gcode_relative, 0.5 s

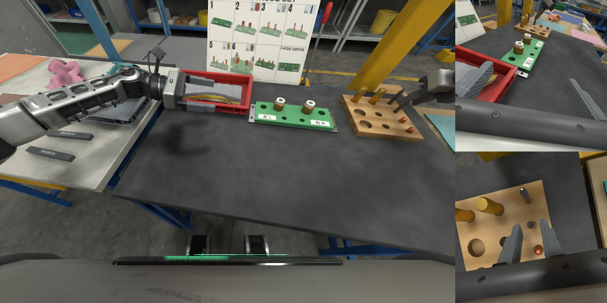R 531 -596 896, 47 -8 -88, -17 -99 0, 28. L 504 51 938, 7 -98 -21, -100 -7 0, 110. Base. Head 0 55. Camera 112 0 1205, 57 0 -82, 0 -100 0

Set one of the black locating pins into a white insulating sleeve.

T1 G91 G1 X0.2 Y0.2 Z-2.4 A0.0 B0.5 C0.0 S14.7
